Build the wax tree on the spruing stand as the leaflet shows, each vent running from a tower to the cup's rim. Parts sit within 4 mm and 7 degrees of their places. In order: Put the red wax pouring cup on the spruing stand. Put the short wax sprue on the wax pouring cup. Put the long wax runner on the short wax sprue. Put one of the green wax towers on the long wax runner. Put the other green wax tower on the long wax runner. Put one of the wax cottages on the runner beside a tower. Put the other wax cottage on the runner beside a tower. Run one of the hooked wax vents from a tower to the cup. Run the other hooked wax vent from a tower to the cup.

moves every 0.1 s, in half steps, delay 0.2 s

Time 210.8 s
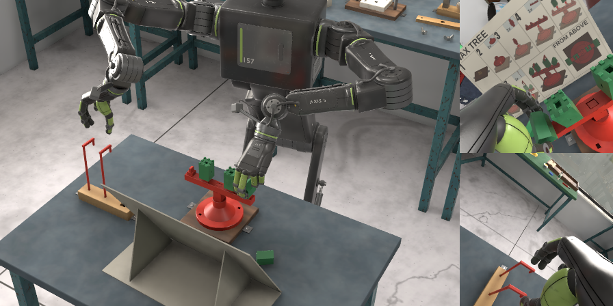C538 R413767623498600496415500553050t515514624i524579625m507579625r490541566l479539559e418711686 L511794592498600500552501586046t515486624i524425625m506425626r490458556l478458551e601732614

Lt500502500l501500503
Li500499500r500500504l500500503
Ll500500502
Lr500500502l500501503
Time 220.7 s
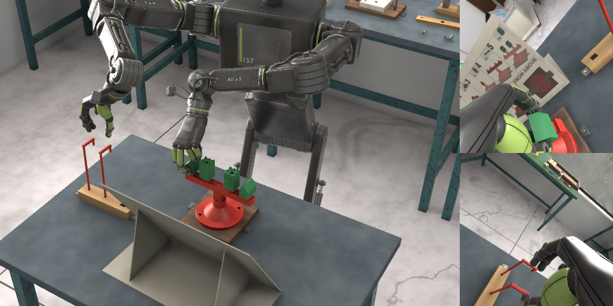C538 R413773623498600496415500553041t515518624i524574625m506574625r490541566l479539559e418713685 L473793616517598489554500584040t515484625i524429625m506429626r490457555l478458551e550725619

R504526503t500502500i500498500m500499500r500499500l500501500 L504492501t500511500i500486500m500485500r500504504l501502505
R504510503t500499500i500501500l500500501 L504478501t500505500i500490500m500490500r500501505l500501503
Rm500502501 L504462501r500501503l501502505
L510442500r500499505l500500503
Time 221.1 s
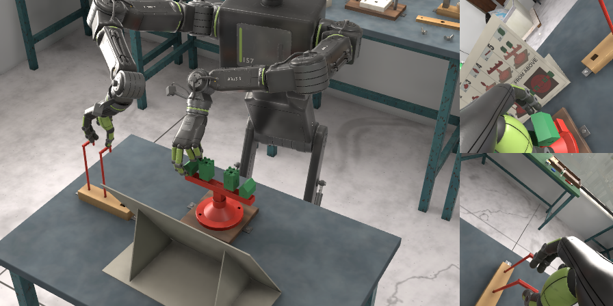C538 R413780623498600496415500553036t515521624i524573625m506573625r490540566l479539560e417717684 L473790616517598489554500584063t515493625i524415625m506415626r490459560l478459554e550725619

L524432494e529462499
L556446484504502503500l500500502e566468486
L589466475505504507500r500500502e603484473
L608478468505506507500e625496474
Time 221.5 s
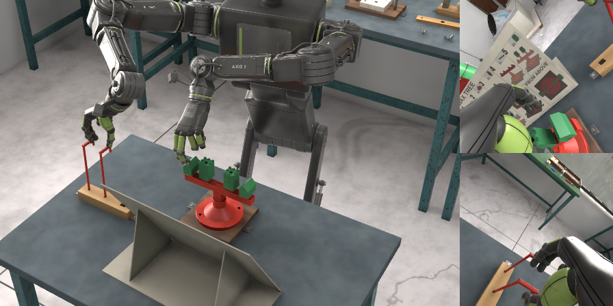C538 R413780624498600496415500553039t515520624i524574625m506574626r490540566l479539560e417717684 L481779613516598490555500584063t515492625i524414625m506415626r490459564l478460558e558718618

L610482467507506507500r500501501l501500501e629500485
L608484468507506507500r500501501e631506495
L606482470505506507500l500501501
L606482470505506505500l500501501
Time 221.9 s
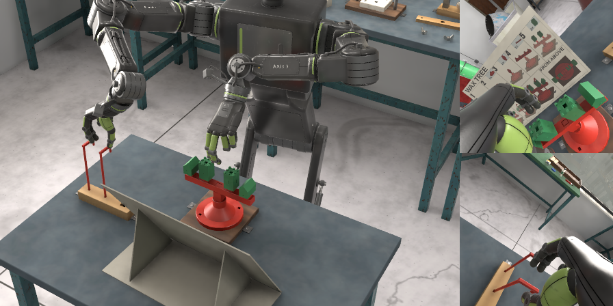C538 R414779623498600496415500553039t515520624i524574625m506574626r490540566l479539560e417717684 L504775606509599493559500581062t515492625i524414625m506415626r490460566l479460559e586717615

L606482468507504505500
L606482468507504507500
R502498500 L606484468507506507500e615524549
L600486471505506505500e598522552
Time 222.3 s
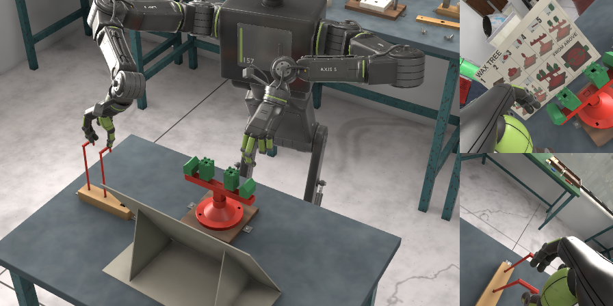C538 R414779623498600496415500553039t515520624i524574625m506574626r490540566l479539560e417717684 L524772599504600497561500579062t515492625i524414625m506415626r490460566l479461560e615722620

L585486474503504505500e578520548
L554500484504502503500e547520530
L524514494
L506514501500500500500
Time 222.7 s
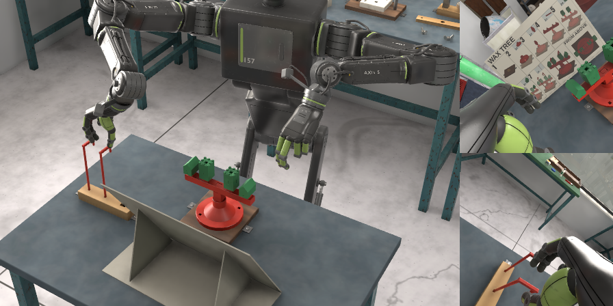C538 R414779623498600496415500553039t515520624i524574625m506574626r490540566l479539560e417717684 L542771594500600500564500577062t515492625i524414625m506415626r490460566l479461560e632727630

L500504502
hold
hold
hold
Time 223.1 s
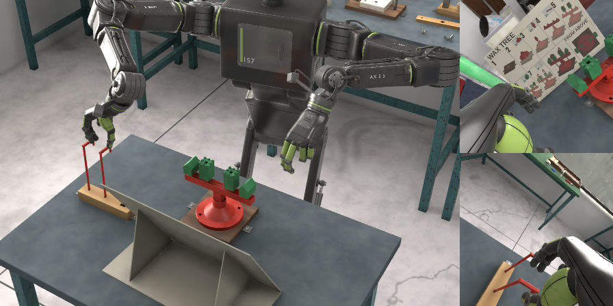C538 R414779623498600496415500553039t515520624i524574625m506574626r490540566l479539560e417717684 L542772593500600500564500577062t515492625i524414625m506415626r490460566l479461560e633728631

hold
hold
R502498502 L498498502
hold
hold
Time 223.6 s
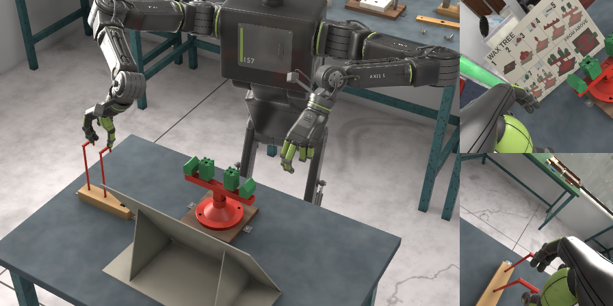C538 R414779623498600496415500553039t515520624i524574625m506574626r490540566l479539560e417717684 L542772593500600500564500577062t515492625i524414625m506415626r490460566l479461560e633728631

hold
R502512500t500505500i500495500m500494500
R502524500
R502528500502500500500t500505500i500495500m500494500
R502524502t500504500i500495500m500494500
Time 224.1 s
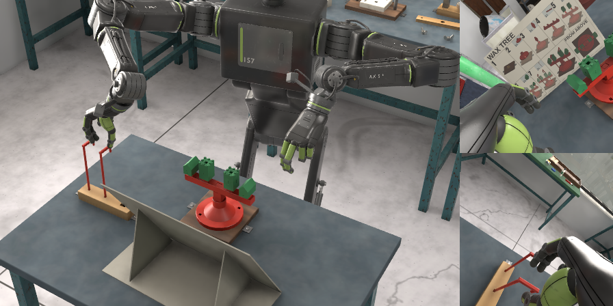C538 R414782623498600496415500553031t515523624i524570625m506569626r490540566l479539560e417718683 L542772594500600500564500577062t515492625i524414625m506415626r490460566l479461560e633728631

R502514502t500504500i500495500m500494500
Rt500504500i500495500m500494500
Rt500504500i500495500m500494500
Rt500504500i500495500m500494500
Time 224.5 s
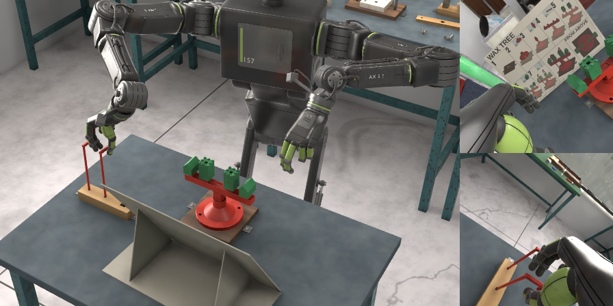C538 R414786623497600497415499553022t515527624i524565625m506563626r490540566l479539560e417720682 L542772593500600500564500577062t515492625i524414625m506415626r490460566l479461560e633728631

Rt500504500i500495500m500494500
R500498502t500504500i500495500m500494500
Rt500504500i500495500m500494499
Rt500504500i500495500
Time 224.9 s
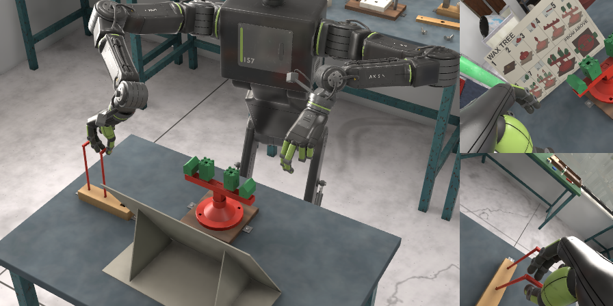C538 R414786623498600497415499553009t515533624i524558625m506555626r490540566l479539560e417720682 L542772593500600500564500577062t515492625i524414625m506415626r490460566l479461560e633728631

Ri500494500m500499500
Rt500503499i500499499m500498499
Rt500509497i499497498m499495497r500501499l500500498
Rt501516494i498495497m499491495r500500497l501500497
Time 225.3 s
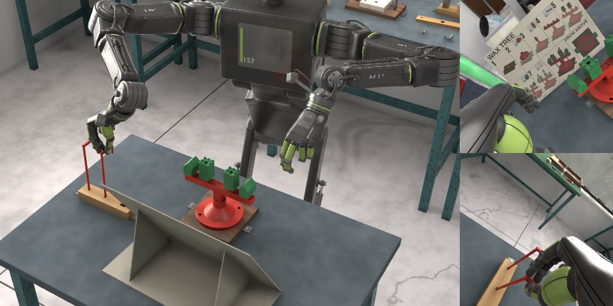C538 R414786623498600497415499553004t515534625i524553626m507553626r490540566l479539560e417720682 L542772593500600500564500577062t515492625i524414625m506415626r490460566l479461560e633728631

Rt501517494i498493497
Rm499491496r500500497l501501497
R502496502i498492497r500500497
R502484502l501500498e506488499
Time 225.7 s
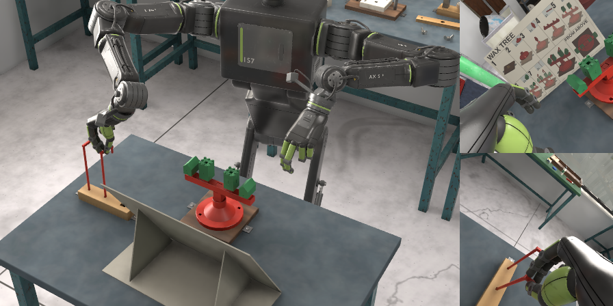C538 R414786623498600497415499553001t516537624i523554625m507552625r490540563l479539557e417720682 L542772593500600500564500577062t515492625i524414625m506415626r490460566l479461560e633728631

R504470501r500500497l500500498
R502460500
R500458500r500501497l500500498
R498462502t501511496l500501498
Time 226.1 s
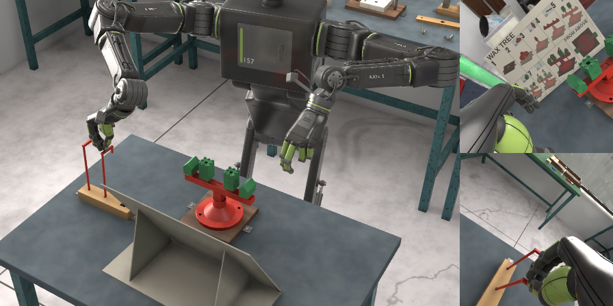C538 R415782623498600497415499553000t516542622i522551624m506548624r490540560l479540554e418717683 L542772593500600500564500577062t515492625i524414625m506415626r490460566l479461560e633728631

R498470502r500501498
R500482502l500501499
Rm500495497r500501499l500501499
Ri499494498r500501499l500501499
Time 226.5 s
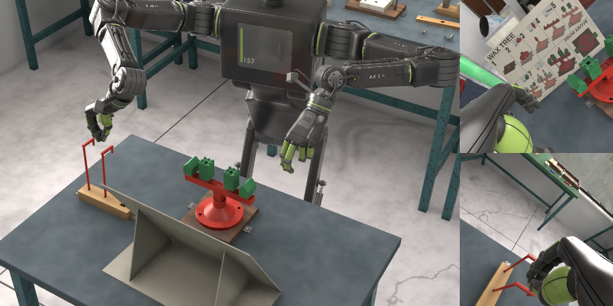C538 R414775622498600497415499553000t516542622i522551624m506548624r490541557l478541552e418715684 L542772593500600500564500577062t515492625i524414625m506415626r490460566l479461560e633728631

Rt500503499i500498499m500498499r500501498l500501498
R497500504t500499500i501500500m500500501
R487504512t500494501i501506501m500507502r500500501l501499501
R475508522t499485501i501511501m500515501r500499507l501498505
R459514533498500500500t499481502i501519501m500519501l501498508 L499498504
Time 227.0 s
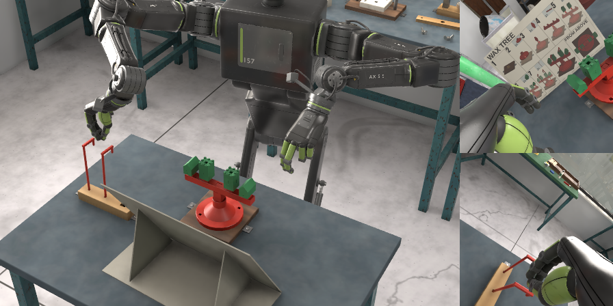C538 R414775623497600497415499553000t516541623i523552624m506549625r490542555l478542550e418715684 L542772593500600500564500577062t515492625i524414625m506415626r490460566l479461560e633728631

R446518538t499484501i500515500m500519500r500499504l500499505e472508541
R453516534498500500500i500511500r500498503
R467510522r500499503l500500502
R486504511
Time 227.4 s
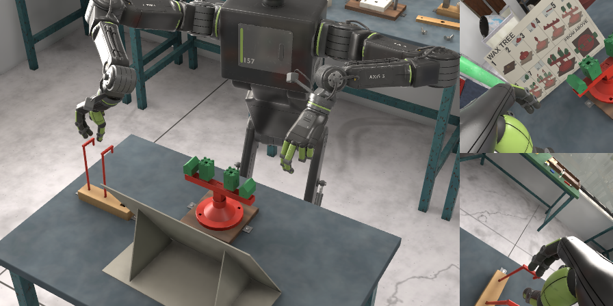C538 R404779630498600496415500553035t515521624i524571625m506572625r490540562l478540557e412717692 L542772594500600500564500577062t515492625i524414625m506415626r490460566l479461560e633728631

hold
Rr500501501
R502498502l500499501
R500500502t500506500i500495500m500495500r500500501
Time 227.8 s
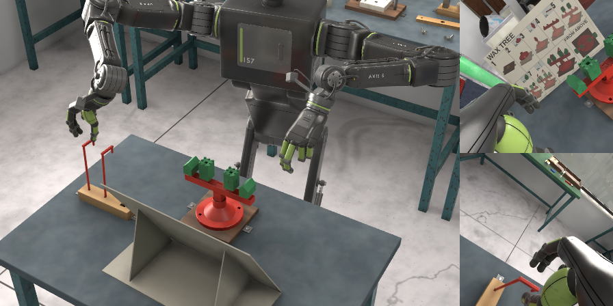C538 R402779631498600496415500553038t515520624i524573625m506574625r490540565l479540559e411717694 L542772594500600500564500577062t515492625i524414625m506415626r490460566l479461560e633728630

R500512502502498502500
R500526502504498503500i500495500m500495500
R500530502t500504500i500495500m500495500
R500526502t500504500i500495500m500495500
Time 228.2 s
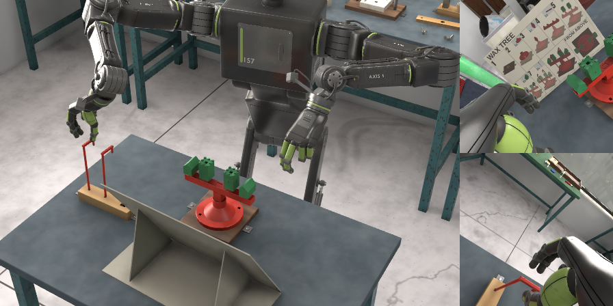C538 R401783631497600497415498552028t515525624i524568625m506569625r490540566l478539560e411718693 L542772594500600500564500577062t515492625i524414625m506415626r490460566l479461560e633728630

R502514502t500504500i500495500m500495500
Rt500505500i500495500m500495500
Rt500504500i500495500m500495500
Rt500505500i500495500m500495500
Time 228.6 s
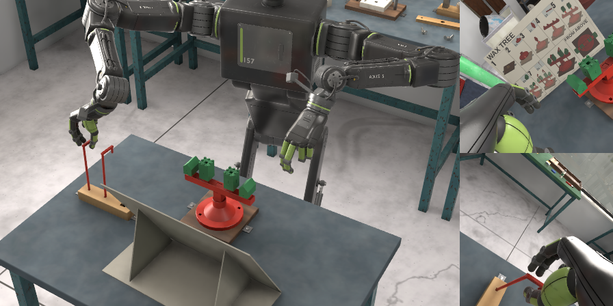C538 R401786631497600498415498552018t515530624i524562625m506563625r490540566l478539560e411720692 L542772594500600500564500577062t515492625i524414625m506415626r490460566l479461560e633728630

Rt500505500i499495500m500495500
Rt500505500i499495500m500495500
Rt500505500i500495500m500495500
Rt500505500i500494500m500494500
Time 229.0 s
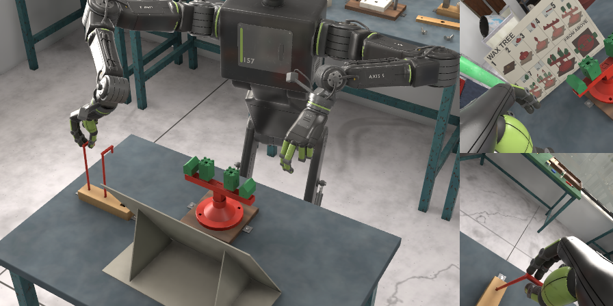C538 R401786631497600498415498552007t515535625i524557626m506557626r490540566l478539560e411720692 L542772594500600500564500577062t515492625i524414625m506415626r490460566l479461560e633728631

Rt500504499i500498499m500498499
Rt501511496i498496498m499496497r500501498l501501498
Rt502518493i498494497m499494496r500500497
Rt502518493i498492497m499493496l501501497
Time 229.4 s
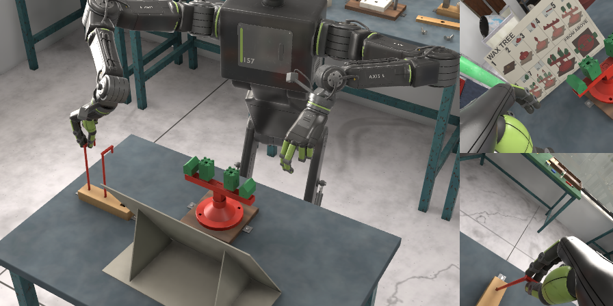C538 R402786631497600498415498552003t515536625i524554626m506554626r490540566l479539559e411720692 L542772594500600500564500577062t515492625i524414625m506415626r490460566l479461560e633728631

Rt502518493i498490496m500491496r500500497
Rt502517494r500500497l500500498
R502496502l500500498
R502484500r499500497l500500498
